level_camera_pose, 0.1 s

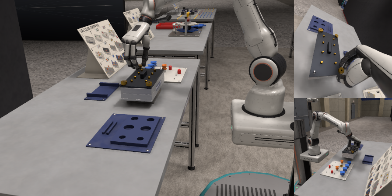R -50 359 1355, 3 100 -1, -70 2 -72, 31, tips 22 40 177, 33 93 178, 9 93 178, -14 58 84, -31 57 76. Base. Camera 468, -1 37 93, 100 4 0
R487590589503600499430502428031t500500500i500500500m500500500r500500500l500500500 B500500500

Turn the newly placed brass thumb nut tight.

R487590589502600500430501428030t500499500i500501500m500499500r500499507l501499505
